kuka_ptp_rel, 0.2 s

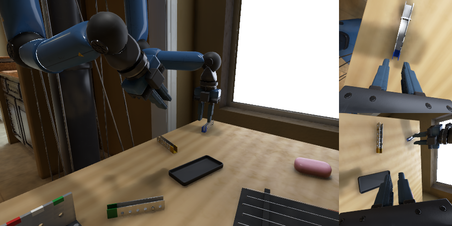R joints -5 -1 103 45 -95 12, 426 -27 203, 0 71 -71, 0 71 71, 15. L joints 15 -6 95 0 -92 -91, 372 290 64, -5 -2 -100, 97 24 -6, 28. Torso joints 830. Base. Camera 785 -437 332, -61 74 -29, 77 64 0

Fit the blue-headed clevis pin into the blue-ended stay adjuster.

R: PTP_REL {A1 0.03, A2 0.22, A3 -0.35, A4 0.01, A5 0.02, A6 -0.05}
L: PTP_REL {A1 0.77, A2 -1.29, A3 0.47, A4 -0.43, A5 3.00, A6 -3.05}
